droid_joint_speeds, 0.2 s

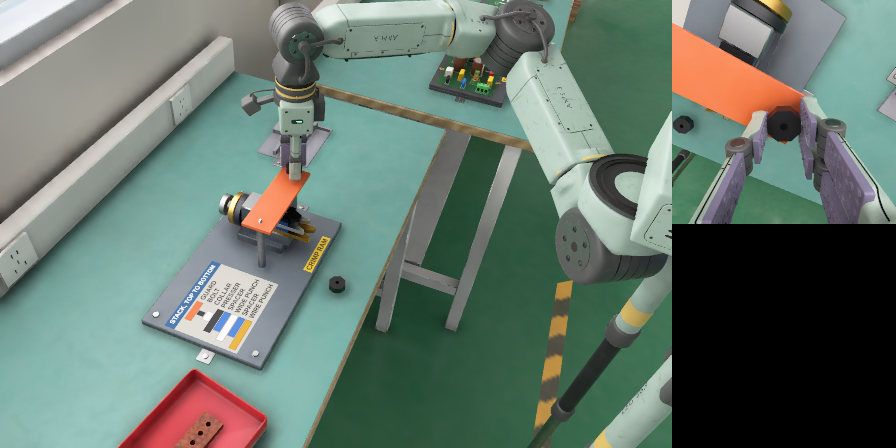R joints 51 111 -85 96 -69 93 11, 738 -6 146, 0 0 -100, 57 -82 1, 27. Torso joints 613. Base. Camera 344 685 806, 28 -64 -71, -89 -46 6

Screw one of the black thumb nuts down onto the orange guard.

[0.01, -0.05, 0.03, -0.02, -0.01, 0.03, 2.17, 0.84, 0.001, 0.000, 0.000, 0.00]
